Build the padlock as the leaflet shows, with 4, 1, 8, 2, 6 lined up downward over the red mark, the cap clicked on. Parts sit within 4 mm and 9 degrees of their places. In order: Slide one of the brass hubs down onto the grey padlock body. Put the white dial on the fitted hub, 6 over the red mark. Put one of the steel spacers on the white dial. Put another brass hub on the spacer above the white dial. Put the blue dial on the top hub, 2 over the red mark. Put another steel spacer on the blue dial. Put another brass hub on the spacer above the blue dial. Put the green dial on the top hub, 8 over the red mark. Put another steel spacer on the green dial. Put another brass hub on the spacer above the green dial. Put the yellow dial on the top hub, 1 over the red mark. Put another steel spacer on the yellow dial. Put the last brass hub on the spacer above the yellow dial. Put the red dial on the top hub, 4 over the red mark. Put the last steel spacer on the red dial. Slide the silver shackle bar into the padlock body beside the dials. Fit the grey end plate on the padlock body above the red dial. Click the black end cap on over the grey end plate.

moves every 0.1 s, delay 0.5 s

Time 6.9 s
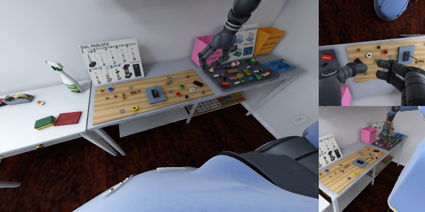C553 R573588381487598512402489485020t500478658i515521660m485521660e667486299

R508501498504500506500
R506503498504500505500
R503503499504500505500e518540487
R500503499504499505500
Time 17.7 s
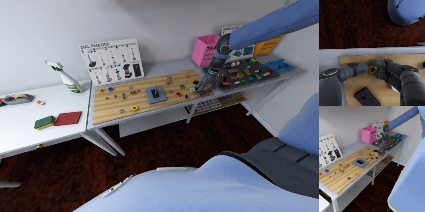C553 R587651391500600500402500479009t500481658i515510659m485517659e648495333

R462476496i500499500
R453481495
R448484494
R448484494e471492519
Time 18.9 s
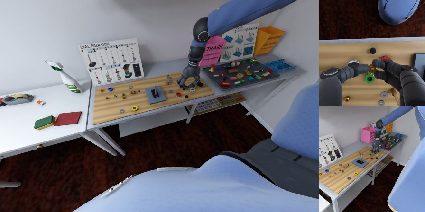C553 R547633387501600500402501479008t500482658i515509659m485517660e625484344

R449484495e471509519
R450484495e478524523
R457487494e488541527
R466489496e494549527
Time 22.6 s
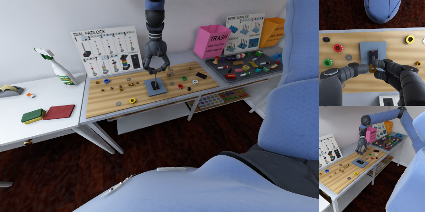C553 R499599383500600500402500479008t500482658i515509659m485517660e603495362

hold
hold
hold
hold
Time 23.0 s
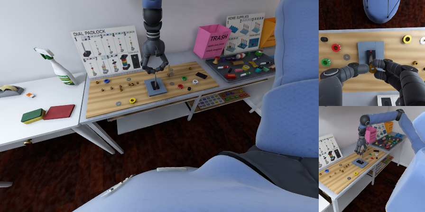C553 R496598383500600500402500479008t500482658i515509659m485517660e601502366

R499499499
Ri500499500m500496498
hold
hold
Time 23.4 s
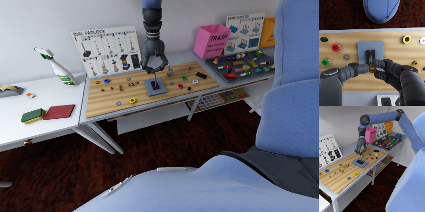C553 R496597383500600500402500479008t500482658i515509659m485517660e602502366

hold
hold
hold
hold
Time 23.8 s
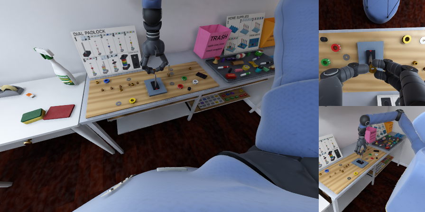C553 R496597383500600500402500479008t500482658i515509660m485516660e601502366

R499498499
hold
R499498498
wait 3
R499499499
hold
hold
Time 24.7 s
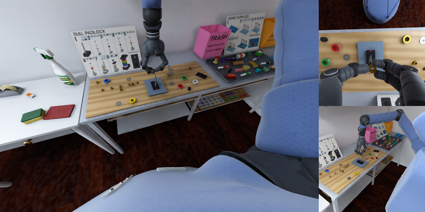C553 R496597383500600500402500479008t500482658i515509660m485516660e601501366

R501504498
R503509497e503501499
R503511497e503497498
R501508497e502494497
R500507498e501501500
R500505499
R500503499t500501500
hold
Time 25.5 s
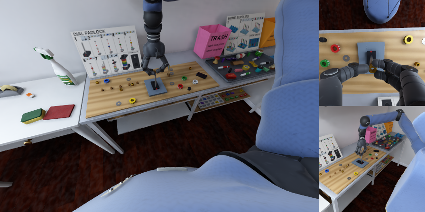C553 R497601382500600500402500479008t500482658i515509660m485516660e602501365

Rt500502500
Rm500497499
R500501499
R500507499
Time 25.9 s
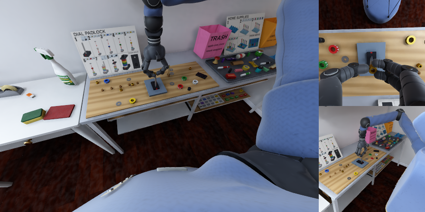C553 R497603382500600500402500479008t500482658i515509660m485516659e602501365

R500514499
R499523499
R499528499t500503499i500498499m500498500e499520508
R500530499
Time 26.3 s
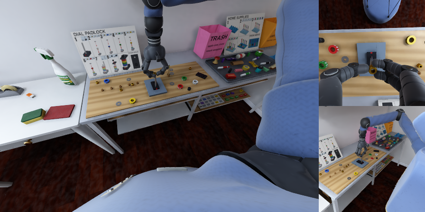C553 R497603382500600500402500479008t500482658i515509660m485516659e602501366

R501530498m500499500e502514505
R500521498t500502500i500499500e501508503
R500509498i500499500m500499500e502504501
Ri500499500m500499500e503502500
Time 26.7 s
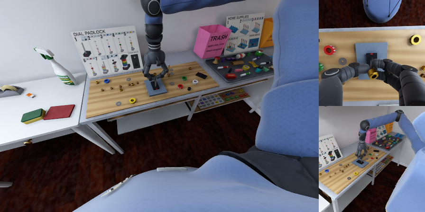C553 R497612382500600500402500479004t500484658i515508659m485513659e601505368

Rt500501500i500498500m500498500
R499499499i500499500m500499500
Rt500494501i500508501m500506501
Rt500485501i500518501m500516501
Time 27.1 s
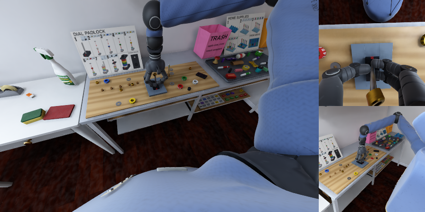C553 R498622382500600500402500479001t500486657i515507659m485513659e601509369

Rt500481502i500524501m500518501
Rt500485502m500515501
Ri500512500
hold
Rm500502500
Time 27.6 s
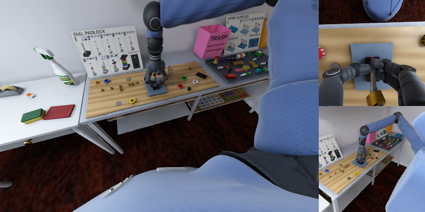C553 R498622382500600500402500479006t500483658i515509659m485514659e601509369

Rt500500499
Rt500501498
hold
hold
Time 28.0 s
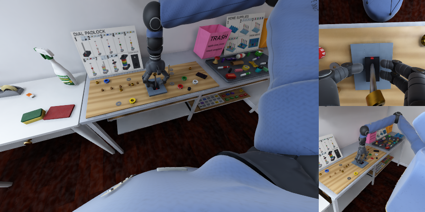C553 R498622382500600500402500479042t500466660i515531660m485531660e601509369

hold
R501499499
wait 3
R499498499
R499493499e501497500
R499486499e501490500
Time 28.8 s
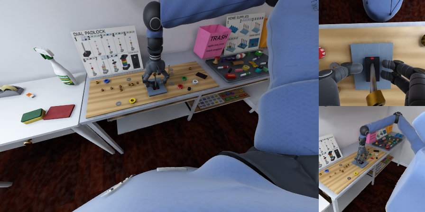C553 R498622382500600500402500479043t500466658i515532660m485533660e601509369

R499479499e501483500
R499474498e501479499
R499475498e502480499
R500478499e502482500
R500479500e501482501
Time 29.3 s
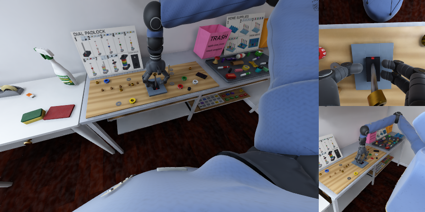C553 R498621382500600500402500479043t500466658i515532660m485533660e601507369

R499477499e501480501
R499476498e501479501
R499476499e501479500
R499478499e501481500
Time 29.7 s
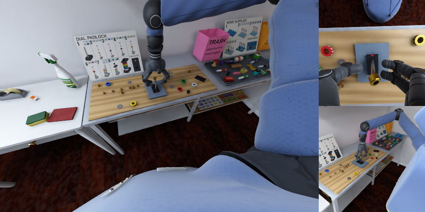C553 R498620382500600500402500479043t500466658i515532660m485533660e602506368

R499479499e501483501
R499480499e501483501
R499483499e501484502
R500490498
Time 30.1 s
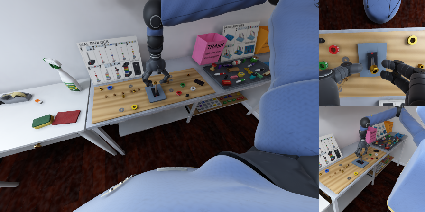C553 R498620382500600500402500479043t500466658i515532660m485533660e601506368

hold
hold
hold
R499498499
